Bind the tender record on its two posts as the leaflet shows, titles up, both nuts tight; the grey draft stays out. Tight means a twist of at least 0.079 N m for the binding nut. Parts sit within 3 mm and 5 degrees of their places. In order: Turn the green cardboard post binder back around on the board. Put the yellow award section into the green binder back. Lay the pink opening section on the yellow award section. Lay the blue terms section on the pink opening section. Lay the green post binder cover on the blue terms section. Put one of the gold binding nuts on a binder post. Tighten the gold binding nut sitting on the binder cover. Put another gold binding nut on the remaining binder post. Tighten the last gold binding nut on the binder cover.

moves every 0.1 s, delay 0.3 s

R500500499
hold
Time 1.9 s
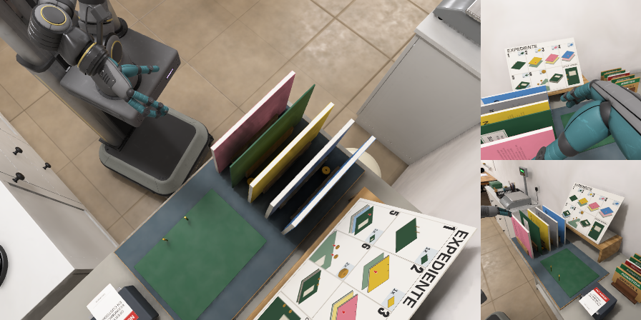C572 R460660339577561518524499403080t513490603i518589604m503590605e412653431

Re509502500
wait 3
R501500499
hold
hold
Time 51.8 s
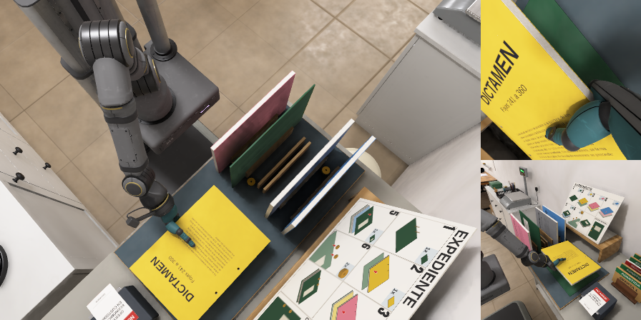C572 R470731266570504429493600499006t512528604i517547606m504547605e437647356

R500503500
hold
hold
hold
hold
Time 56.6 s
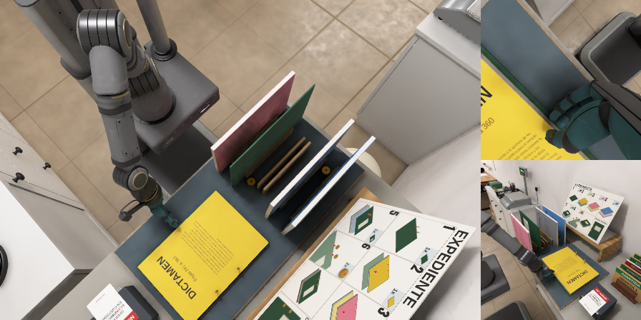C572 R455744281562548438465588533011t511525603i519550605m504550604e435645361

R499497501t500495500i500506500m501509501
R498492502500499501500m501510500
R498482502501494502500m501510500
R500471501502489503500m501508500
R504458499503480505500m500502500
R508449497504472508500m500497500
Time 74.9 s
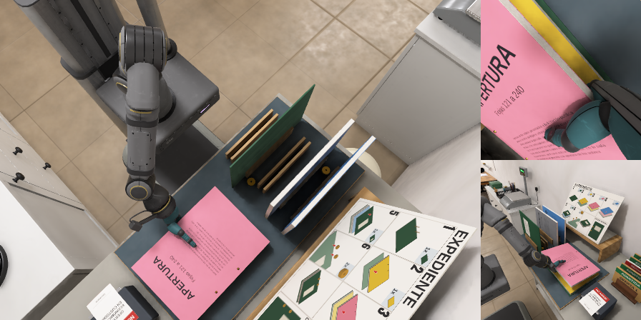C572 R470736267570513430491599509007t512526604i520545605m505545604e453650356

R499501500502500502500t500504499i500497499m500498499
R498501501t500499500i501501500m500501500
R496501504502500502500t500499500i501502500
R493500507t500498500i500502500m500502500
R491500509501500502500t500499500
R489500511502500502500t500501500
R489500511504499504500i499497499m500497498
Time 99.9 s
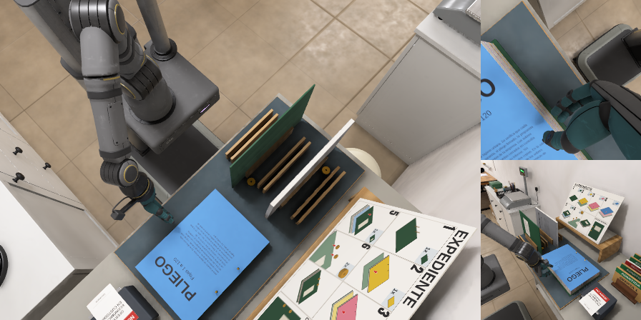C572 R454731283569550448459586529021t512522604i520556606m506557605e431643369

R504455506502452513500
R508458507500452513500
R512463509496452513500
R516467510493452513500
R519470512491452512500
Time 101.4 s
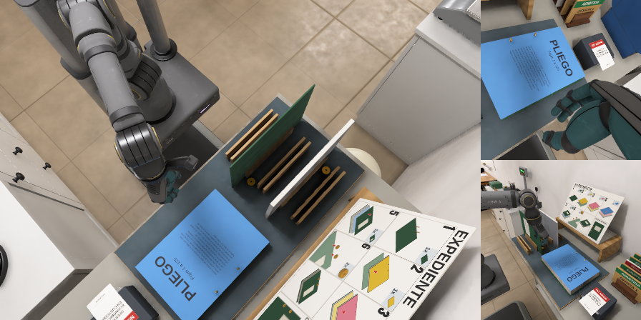C572 R466691299518590540475544414022t512522604i520556606m506557605e424644373

R570487543472460496500e473507506
R574489545473461494500e481505502
R574493546477462494500e491502498
R572497544484465496500e506498495
R568503542493469500500
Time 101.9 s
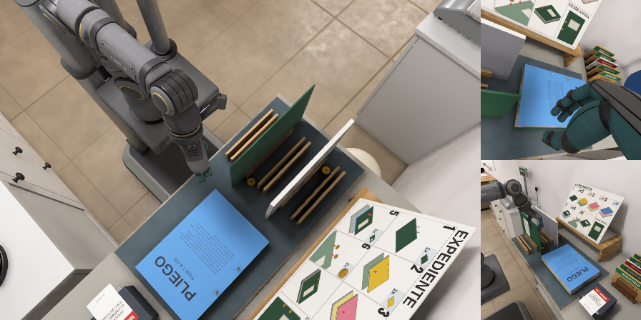C572 R484686310501598518520517404022t512522604i520556606m506557605e415645376

R561508537502474504500
R554512533509480508500
R543512526511485509500
R532511519511490508500
R521507512508493505500
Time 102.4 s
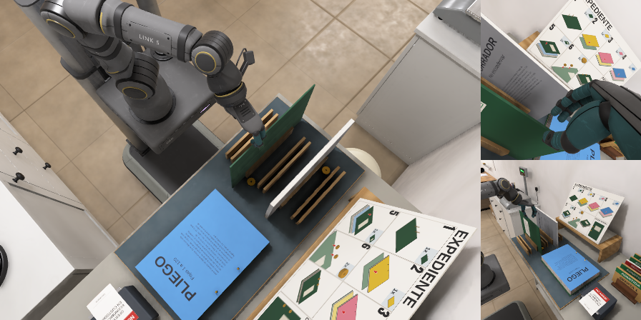C572 R512685328500600499563499422022t512522604i520556606m506557605e421644374

hold
hold
hold
hold
hold
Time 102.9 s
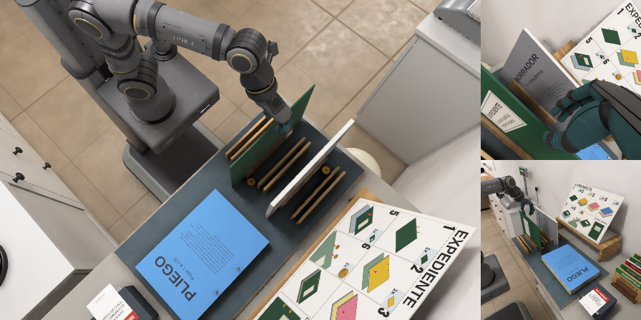C572 R522688335491599509571513431022t512522604i520556606m506557605e432643373

hold
hold
R499501498
hold
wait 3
R500505499500500501500
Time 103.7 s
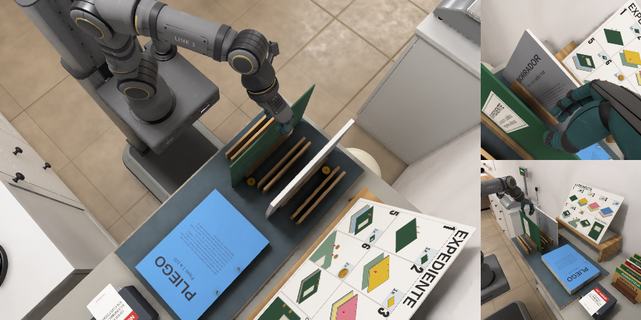C572 R522689335491599510571514431022t512522604i520556606m506557605e432643373

R500511499
R501524500
R501536500
R501547500
R500553500
R500551500
R499544500500501500500
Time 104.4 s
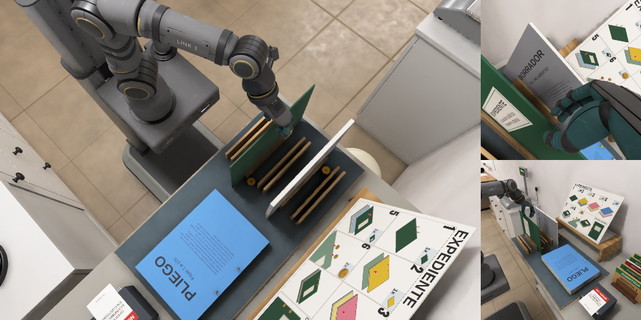C572 R522694335490599510571514431022t512522604i520556606m506557605e432643373

R499531499
R499520499
hold
hold
hold
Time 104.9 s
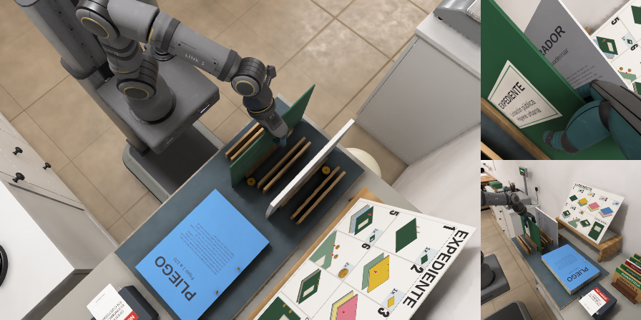C572 R522713335489599510571514431022t512522604i520556606m506557605e435643373

R500502499
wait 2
Ri500494500m500495500
hold
Ri500494499m500495500
Ri500493499m500495500
Rm500495500
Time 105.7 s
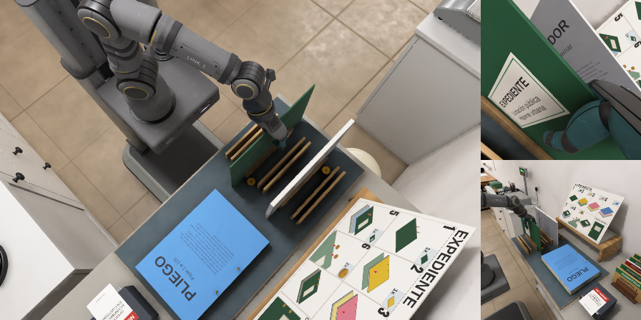C572 R522714335490599509571514431021t512522604i520555606m506556605e435643373

Ri500496500m500495500
Ri500496500m500495500
Ri500501500m500495500
Rt501504499i500499499m499499499
Rt501510498i499496499m499497498
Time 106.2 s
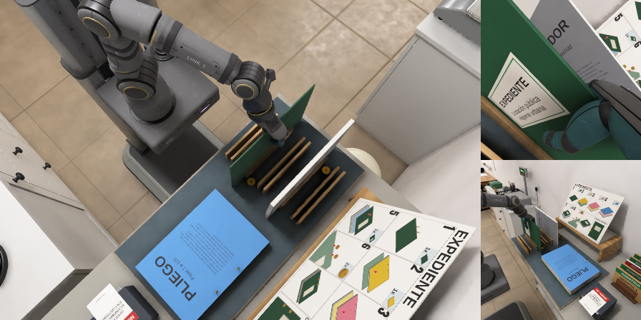C572 R522714335490599509571514431012t512522604i520546605m506548605e435643373

Rt501515496i498493497m499494496
Rt501513496i498492497m499493496
Rt500508498i498491497m499491496
Ri498491497
R500499499i498491496
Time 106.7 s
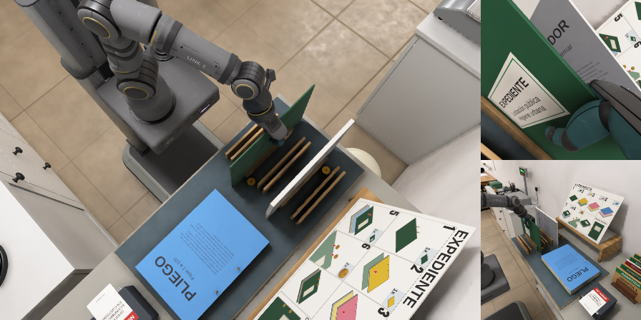C572 R522714335490599509571514431001t513531602i520544605m505545605e435643373

R500496499
R500488499
R500478499
R500469499
R500464500
R499465500
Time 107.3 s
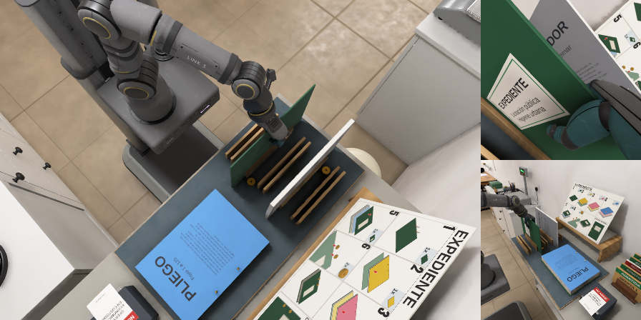C572 R522713335490599509571513431000t513531603i520543605m504544605e435643373

R499469500
R499477499
hold
Rt499511496i498492497m500493496
hold
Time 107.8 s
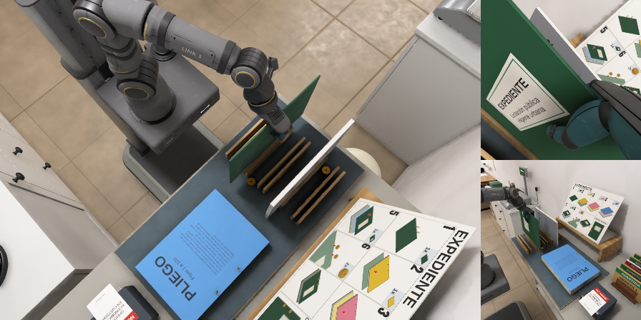C572 R522700335490599509571514431000t513530603i519542604m504542604e433643374

hold
hold
R496498496
R492496491
R482493482
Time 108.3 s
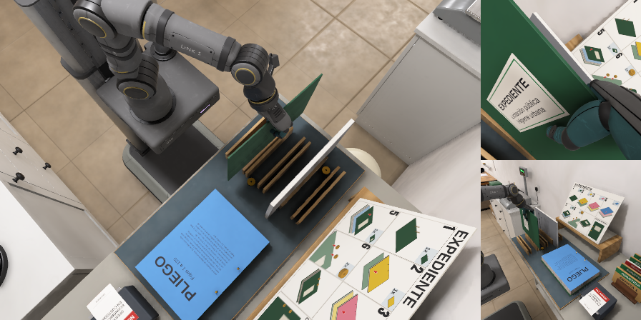C572 R522699335490599510571514431000t512530603i519542605m504542604e433643374

R472492472
R460492461
R450492451e476502496
R443494444
R437496439
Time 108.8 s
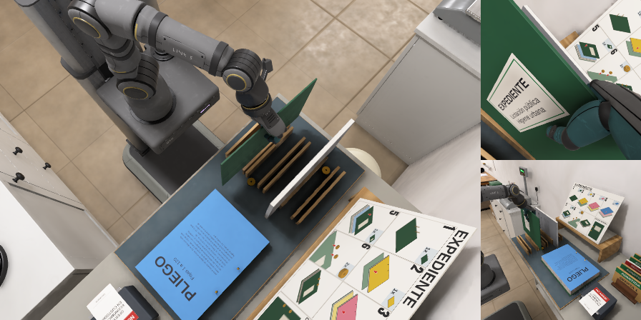C572 R517697329490599510571514431000t512530603i519542605m504542604e431643373

R434498436
R433499435
R433499435
R434500436500501501500
R438500441501504501500
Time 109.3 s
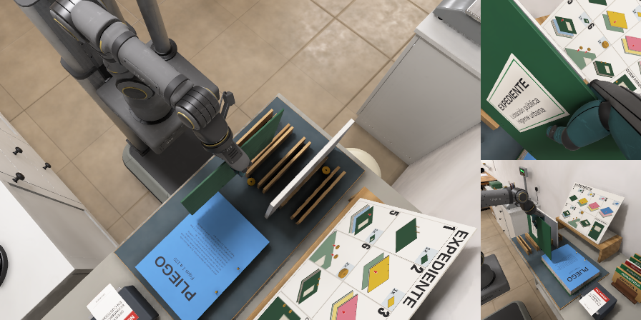C572 R496696308490599510571514431000t512530603i519542605m504542604e423644372

R443500448502508502500
R452499459504513504500
R460499468506519505500t499511497i498492497m501494497e550503488
R469500477508524506500e549506487
R474500483510528506500
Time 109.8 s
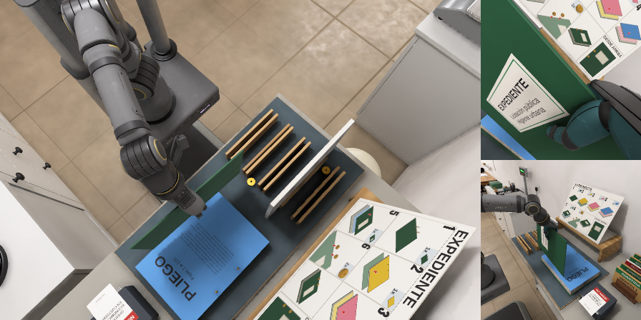C572 R473696285490599513567516428000t512530603i519542605m504542604e428644369

R476501486511530506500
R476501488512531505500t499512496m499495498
R477502489512531504500
R477502489513530504500
R479503490513530502500
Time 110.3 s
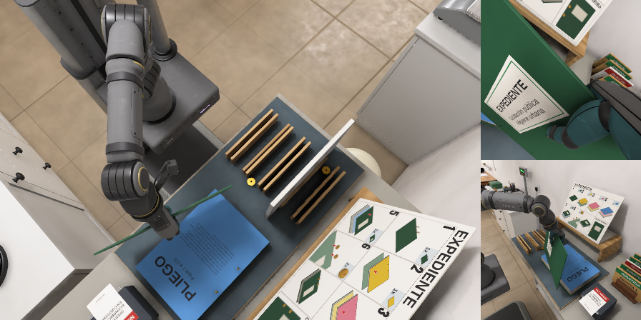C572 R461696278489596527540530413000t511529604i519541605m506541604e446646365

R481505491514530501500
R484507493514530500500
R486508495515530499500
R488509496515530498500
R489510497515530497500
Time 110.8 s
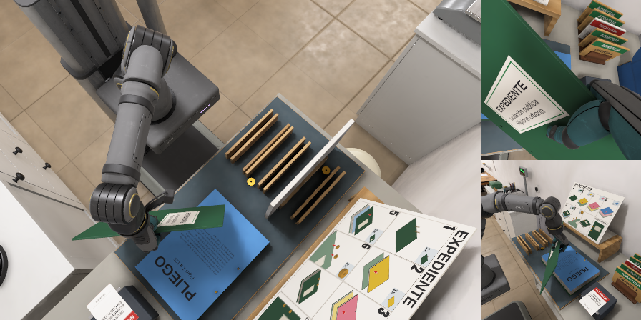C572 R454697274500589546503545411000t511529604i519541605m505542605e455651355

R490510497514530495500
R490510498514530494500
R490510498514529493500e495514477
R490510499513529492500e494513480
R490510499513529491500
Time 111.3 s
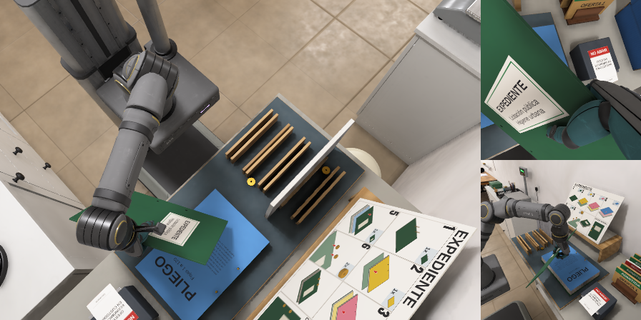C572 R450701273523579557473562426000t511530604i519541605m505542605e457657344

R490510500512530490500
R491511500511530489500
R493512501510530489500m499494496
R495512501509530488500
R498513502508530488500
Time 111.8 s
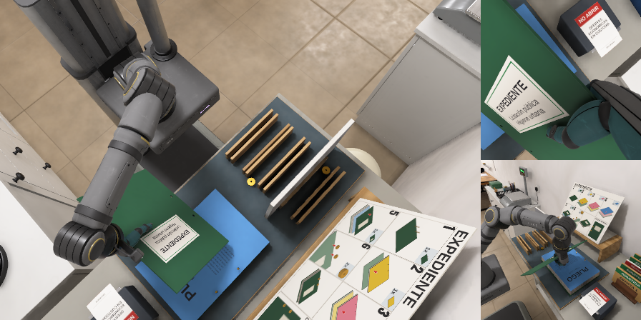C572 R447704273553565555456576452000t511530604i519542605m505542605e455662337

R500514502507530487500
R501515502506530487500
R502515503505530487500e503493509
R503515503503530486500e504492511
R503515503502530486500
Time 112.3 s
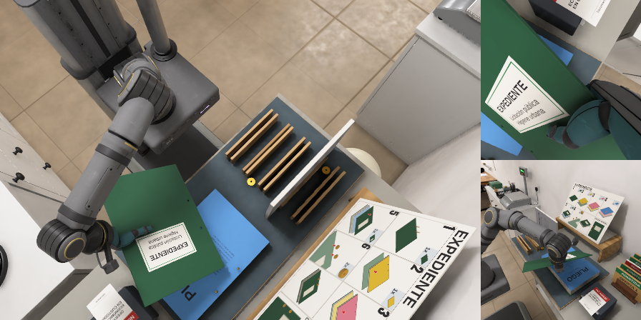C572 R447709273580549535456587479000t511530604i519542605m504542605e452662336

R504515503501530486500
R506515502500531487500
R509514501499531487500
R516513498499531489500
R524512494498531491500
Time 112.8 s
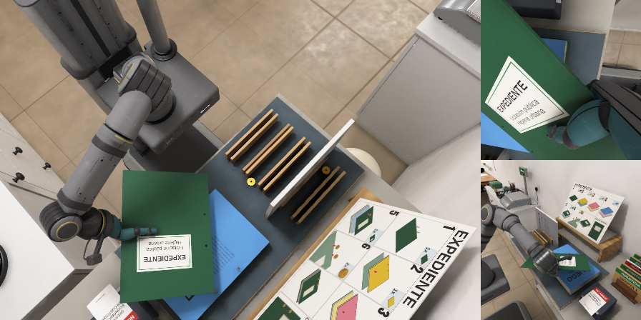C572 R449715272595531498469595499000t511530604i519542605m504542605e453658341

R533511488497532494500e514490532
R540510485497532496500e518492534
R541510486497531497500e519495534
R538510489497528498500
R530511495498524498500
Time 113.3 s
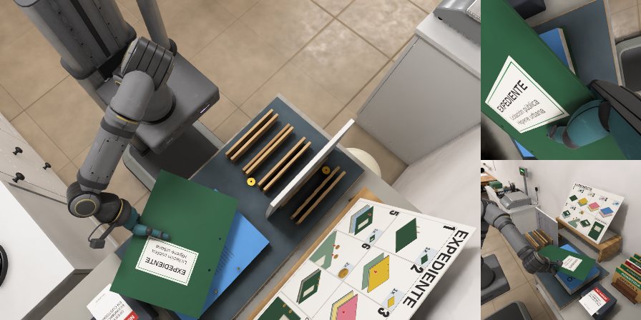C572 R456719269591520463481598506000t511530604i519542605m504542605e455653349

R522510499498519499500
R514509502499514499500
R509507503499509499500
hold
hold
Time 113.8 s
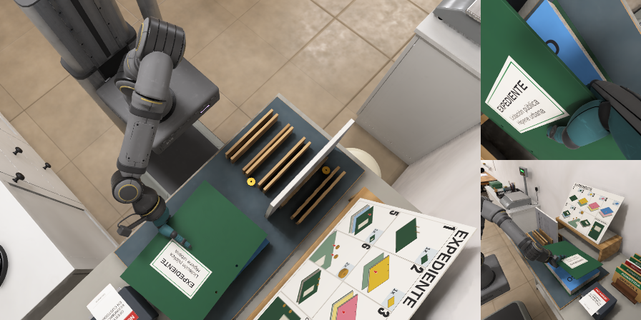C572 R469723266573516433486599508000t511530604i519542605m504542605e461652362

hold
hold
hold
hold
hold
R501499500
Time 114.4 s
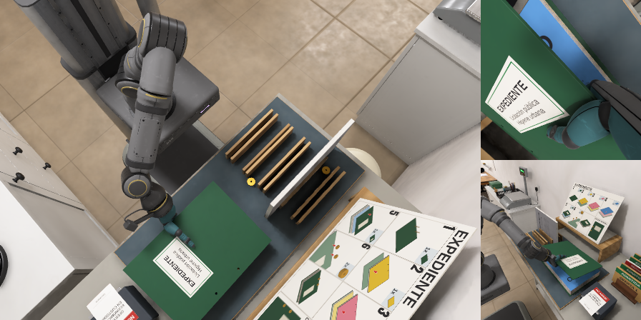C572 R470724266570515430487599509000t511530604i519542605m504542605e462652363

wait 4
R500502501501501499500
R500505501502502499500
R499509501502502498500
R499511500502502498500t500511496i498491496
R499511500
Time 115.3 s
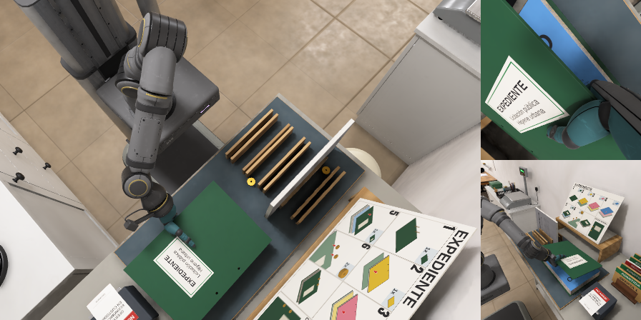C572 R470724266570515430487599509000t511530604i519542605m504542605e462652364

R500509500501501499500
R500507500
R500506500
R500505500
R500504500
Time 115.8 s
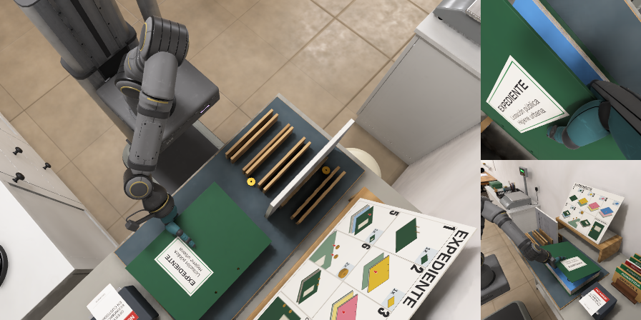C572 R470728266569516429489599511000t511530604i518542605m504542605e463653362

hold
hold
hold
R500500499
hold
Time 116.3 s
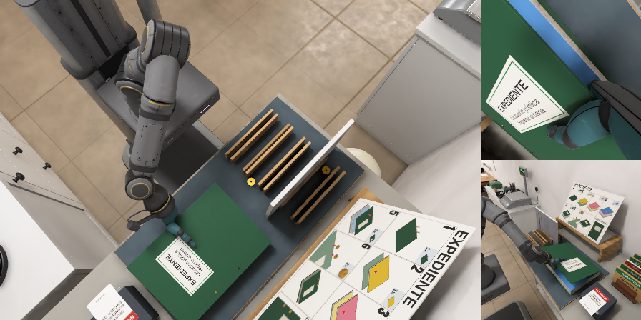C572 R470730267569516429489599512000t511530604i518542605m504542605e463653361

hold
R500499500501500501500
R500499500502500502500
hold
hold
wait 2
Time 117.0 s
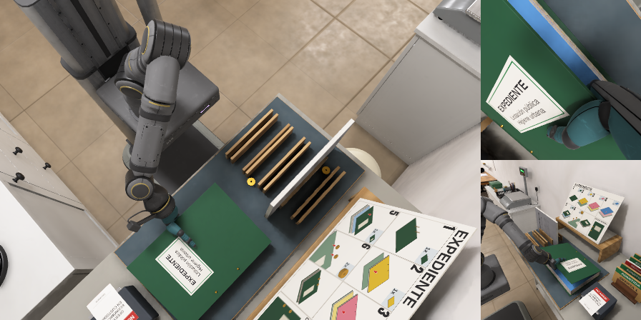C572 R470731267568518429488598513000t511530604i518542605m504542605e464654361

Rm501495497
hold
Rt500508497i499493496m500496498
R499499501501500500500t500503499i500498499m499498499
R497499503t500499500i500501500m499500500
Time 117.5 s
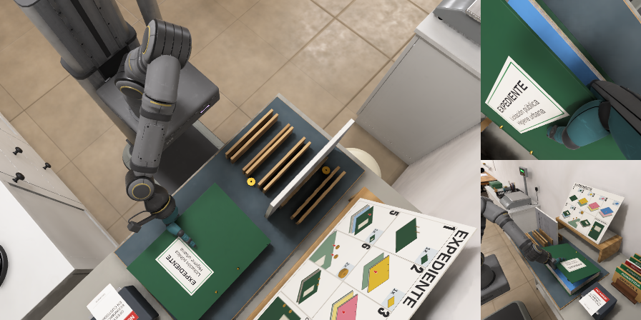C572 R470731267568519429487598514000t511530604i518542605m505542605e464654361

R494499506502500501500t500499500i500501500m500501500
R490500510502500502500t500498500i500502500m500502500
R487500513503500503500t500497500i500502500m500502499e497496508
R485500515504500504500t500499500i499501500m499501499e498496509
R484501516506500506500t500501500m499500499e502499509
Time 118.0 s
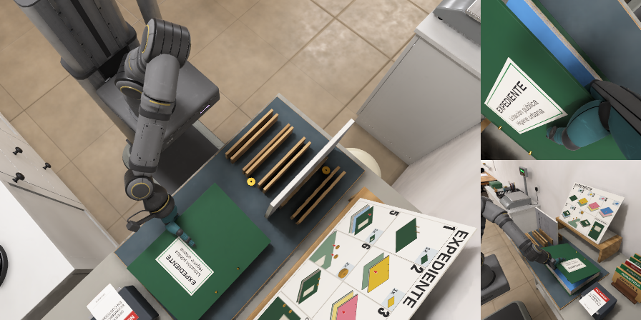C572 R469731268568520430486598515004t511528604i518545605m505545606e463653362

R485502515509499508500t500503500i499499499
R486504513510499509500t500502500m499499499
R487506512510499510500i500498499
R488507511509499509500m500498499
R488507511508500508500
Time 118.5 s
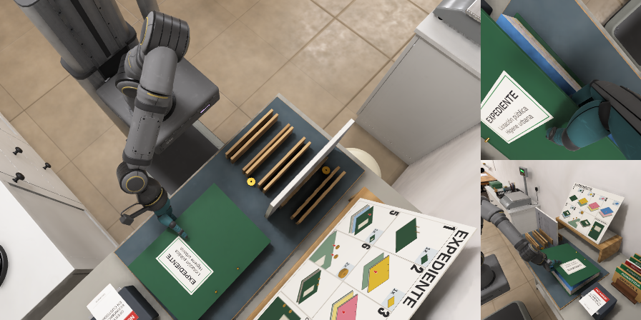C572 R463731273567529431480596521006t511528604i517547605m504547605e463652364

R489508511508500507500
R489508511506500506500
R489507511504499504500
R489506511i501498500
R489504511
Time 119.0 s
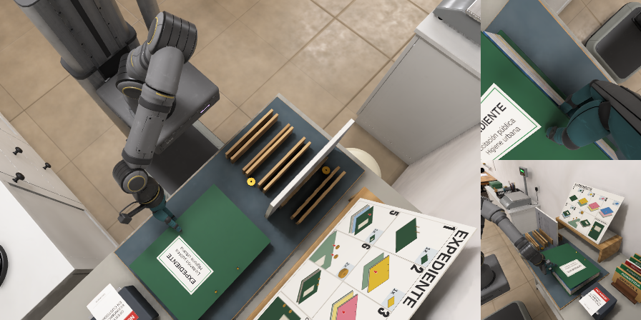C572 R458735278563545436469589532004t511529604i517546605m504546604e467654365

R488502512m500498500
R489497510i500498499
R492492508501498501500m500499500
R495483504503494503500t501500500i500504500m500504500
R497475501505489507500i501506501m501505501
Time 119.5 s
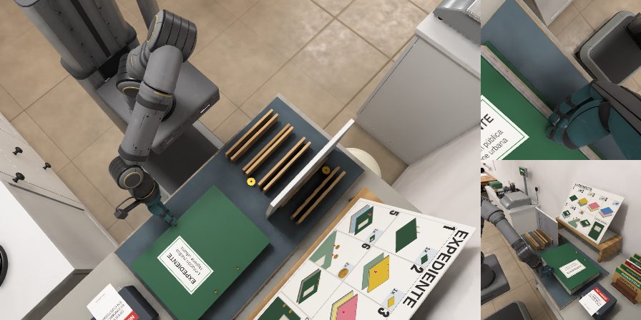C572 R454736282562547438467588533003t511529604i518545605m504545605e466653366

R499464498508482513500i502506501m501505501
R502458494511474518500t501499501
R505456490511467523500
R508458486510463527500
R512465484506459529500m501500500
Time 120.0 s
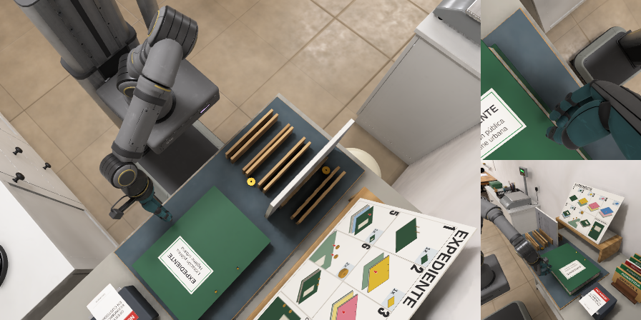C572 R453729283565555448456584533008t512529604i519550605m505550605e466654368

R514472483502458529500
R516479482497456529500
R518483482494455528500
R519485482492455528500
R520486482492455527500e513508510
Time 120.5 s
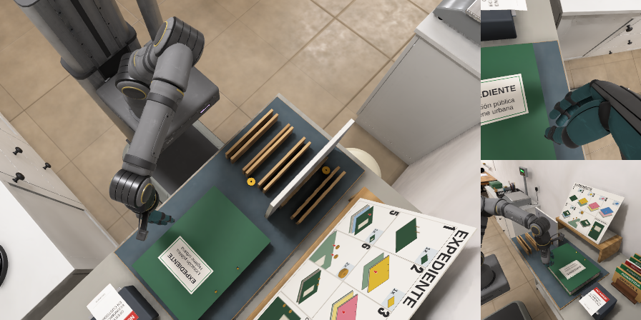C572 R456716280558580485420559508010t512528605i520550605m506550605e469656364

R520487482492455527500
R520488483492455527500
R518489484492458526500
R516490487493462523500
R513492490494470518500
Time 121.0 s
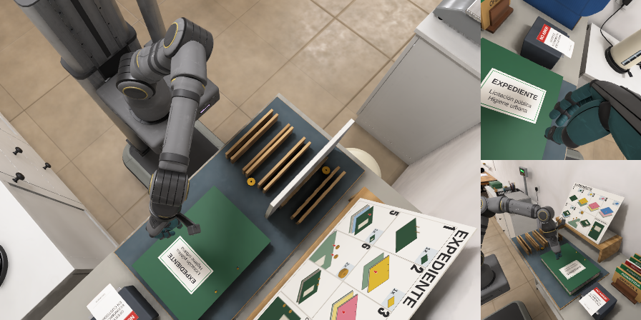C572 R462711274529596502416526453010t512528605i520550605m506550605e474659366

R509494492496478513500
R505497495
hold
hold
hold
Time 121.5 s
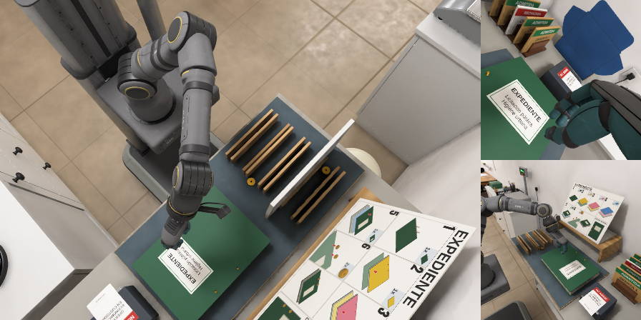C572 R467708270501600500441501419010t512528605i520550605m506550605e475660370

hold
R504504495499498500500
R508509490498496501500
R517518480497491502500
R526527470496487502500
R535537459494483503500
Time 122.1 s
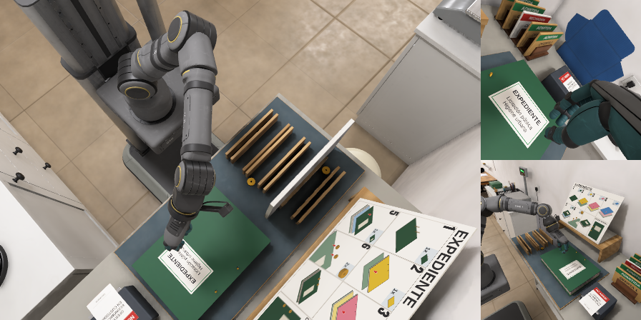C572 R468708269500600500443500418010t512528605i520550605m506550605e475660371

R541544452493480503500
R542548452493480503500
R538548456493482502500
R530543466494486501500
R521536475496489501500
